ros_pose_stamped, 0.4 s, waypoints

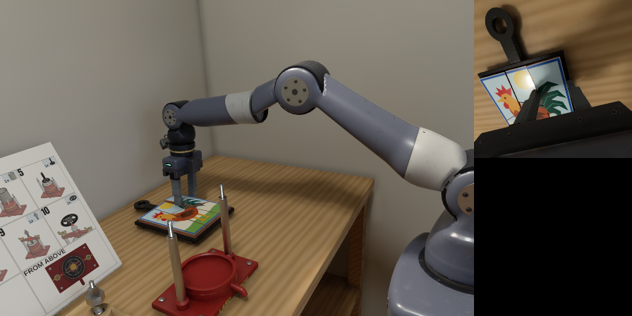R 708 89 38, -1 10 -99, 8 -99 -10, 50. Base. Camera 56 717 476, 56 -75 -35, -82 -57 -8
pose: {position: {x: 0.7083, y: 0.0888, z: 0.0383}, orientation: {x: -0.998, y: -0.041, z: 0.001, w: 0.051}}
gripper: {position: 0.0505}
base: {forward: 0.0000, left: 0.0000, turn_left: 0.000}

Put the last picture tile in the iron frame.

pose: {position: {x: 0.7082, y: 0.0888, z: 0.0383}, orientation: {x: -0.998, y: -0.040, z: 0.001, w: 0.051}}
gripper: {position: 0.0625}
base: {forward: 0.0001, left: -0.0001, turn_left: 0.000}
